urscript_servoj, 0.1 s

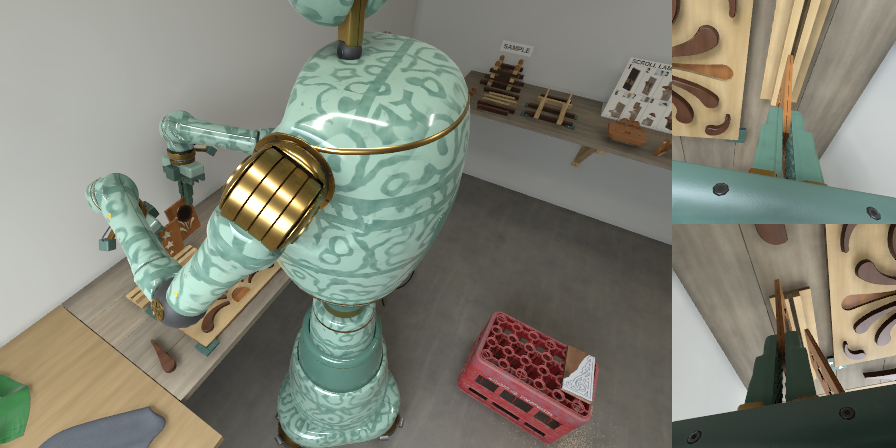R joints 40 -4 -28 69 67 -121 -9, 504 -35 984, 2 22 -98, -99 16 2, 5. L joints 32 13 -29 87 75 -115 -31, 484 118 979, 11 -27 -96, 98 -15 16, 5. Torso joints 489. Base. Camera -159 528 1667, 25 -66 -71, -93 -38 3
servoj([0.7002, -0.0622, -0.4845, 1.2055, 1.1643, -2.1042, -0.1604]) # right
rq_move(243) # right
servoj([0.5553, 0.2301, -0.5058, 1.5239, 1.3022, -2.0148, -0.5380]) # left
rq_move(243) # left
set_torso([0.489])
set_base([0.000, 0.000, 0.0000])

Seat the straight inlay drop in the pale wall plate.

servoj([0.7068, -0.1086, -0.5280, 1.1416, 1.0927, -1.9871, -0.1928]) # right
rq_move(255) # right
servoj([0.6374, 0.2510, -0.4536, 1.3316, 1.3778, -2.0402, -0.6446]) # left
rq_move(255) # left
set_base([0.000, 0.000, -0.0001])
